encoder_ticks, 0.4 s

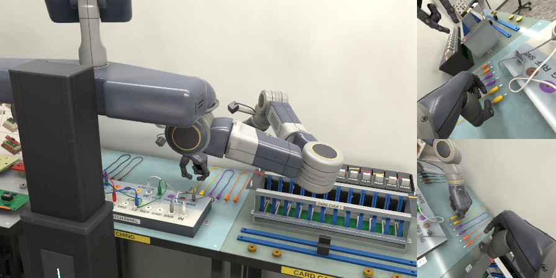R joints 80 78 -83 110 90 -63 1, 440 -250 190, -8 16 -98, 88 47 0, 12, tips 15 28 124, 15 66 125, 7 44 74, -10 41 66, -22 39 60. L joints 13 77 -104 72 105 -41 -40, 471 -81 44, 0 0 -100, -3 100 0, 6, tips 18 -32 106, 18 -62 108, 6 -43 74, -10 -40 66, -22 -39 59. Torso joints 560. Base. Camera -829 -551 787, 88 28 -39, 31 -95 1
2962,2936,1101,3295,3073,1331,2065,12,15,28,124,15,66,125,7,44,74,-10,41,66,-22,39,60,2199,2925,865,2871,3243,1576,1593,6,18,-32,106,18,-62,108,6,-43,74,-10,-40,66,-22,-39,59,560,0,0,2048

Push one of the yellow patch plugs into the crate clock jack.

2963,2936,1101,3295,3073,1331,2064,11,14,28,124,15,66,125,7,43,73,-10,41,65,-21,39,59,2260,2848,850,2928,3213,1647,1554,6,18,-32,106,18,-62,108,6,-43,74,-10,-40,66,-21,-40,59,560,0,0,2048
